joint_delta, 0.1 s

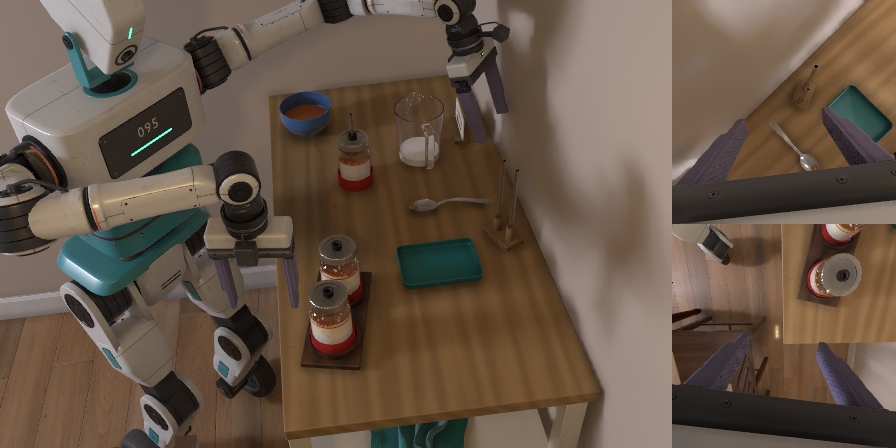R joints 116 22 -106 78 -65 90 108, 514 -108 256, 0 0 -100, 82 57 0, 92. L joints 115 63 -105 67 94 -81 11, 577 525 258, 34 4 -94, 13 -99 0, 104. Torso joints 358. Base. Camera 1174 -631 1163, -50 54 -67, 78 62 -8

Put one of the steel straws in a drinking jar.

R500498500499500501500500 L500501500501499501500500 B500500464
